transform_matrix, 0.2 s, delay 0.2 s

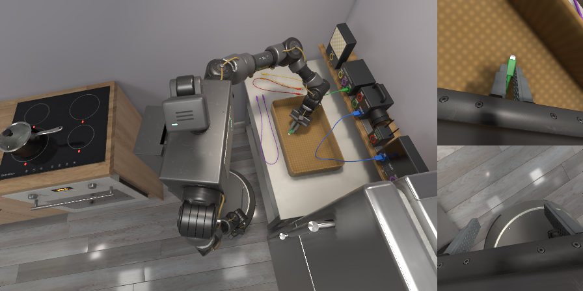R 121 -251 497, -27 -40 -88, -96 11 24, 110. L 443 324 801, -31 -37 -88, -77 64 0, 12. Base. Camera 197 -327 1968, -13 41 -90, 99 11 -9
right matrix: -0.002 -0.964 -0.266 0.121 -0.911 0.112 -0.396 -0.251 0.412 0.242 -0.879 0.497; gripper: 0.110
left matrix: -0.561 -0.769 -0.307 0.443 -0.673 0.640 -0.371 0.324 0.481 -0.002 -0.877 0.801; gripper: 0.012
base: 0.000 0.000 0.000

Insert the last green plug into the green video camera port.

right matrix: -0.002 -0.964 -0.267 0.121 -0.911 0.112 -0.396 -0.251 0.412 0.243 -0.878 0.497
left matrix: -0.562 -0.770 -0.303 0.444 -0.673 0.638 -0.373 0.322 0.481 -0.006 -0.877 0.831; gripper: 0.000
base: 0.000 0.000 -0.001
